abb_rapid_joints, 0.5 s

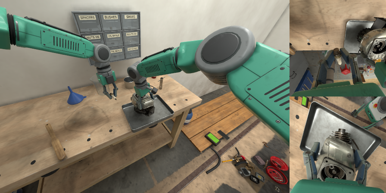R joints 106 -14 42 55 -51 -72 12, 580 -4 995, 0 -22 -97, -65 74 -17, 91. L joints 120 19 44 84 -46 -64 81, 555 183 1072, -10 -9 -99, 65 -76 0, 16. Torso joints 415. Base. Head 0 40. Camera 123 10 1429, 77 0 -64, 0 -100 1
T_ROB_R: MoveAbsJ [106.1,-13.6,41.9,54.8,-50.6,-72.1,11.7], vmax, fine, tool0;
T_ROB_R: g_MoveTo 90.8;
T_ROB_L: MoveAbsJ [119.8,19.3,44.4,83.5,-46.3,-64.4,80.6], vmax, fine, tool0;
T_ROB_L: g_MoveTo 16.1;
Set_torso [415.1];
Set_base [0.0,0.0,0.0];
Set_head [0.0,40.1];

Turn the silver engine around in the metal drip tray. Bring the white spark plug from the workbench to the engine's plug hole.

T_ROB_R: MoveAbsJ [106.1,-13.6,41.9,54.7,-50.5,-72.1,11.6], vmax, fine, tool0;
T_ROB_R: g_MoveTo 81.5;
T_ROB_L: MoveAbsJ [119.8,19.3,44.5,83.5,-46.3,-64.4,80.6], vmax, fine, tool0;
T_ROB_L: g_MoveTo 0.0;
Set_base [-0.1,-0.1,0.0];
